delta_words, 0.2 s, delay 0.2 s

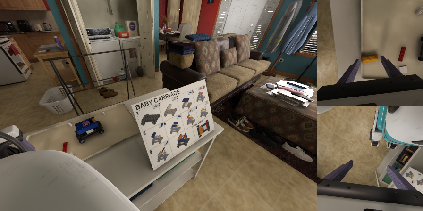R 250 245 -51, 0 100 0, -82 0 57, 128. L -572 484 233, 0 100 0, 72 0 69, 79. Base. Head 35 38. Camera 530, 0 62 79, 100 0 0

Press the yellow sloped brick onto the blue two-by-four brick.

R right 0 L right 1 down 18 near 1 tipaway 0 B500500500
